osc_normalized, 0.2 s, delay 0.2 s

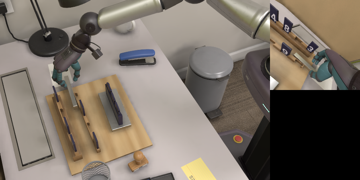R 683 -299 66, 0 0 -100, 97 23 0, 28, tips 15 25 124, 24 68 125, 6 68 125, -10 40 66, -21 39 59. Base. Camera 674 536 1006, -17 -60 -78, -96 27 1

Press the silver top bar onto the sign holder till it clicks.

[0.007, 0.009, -0.056, -0.002, 0.003, -0.013, 0.41, 0.000, 0.000, 0.000, 0.000, 0.000, 0.000, 0.000, 0.000, 0.000, 0.000, 0.000, 0.000, 0.000, 0.000, 0.000, 0.000, 0.000, 0.000]
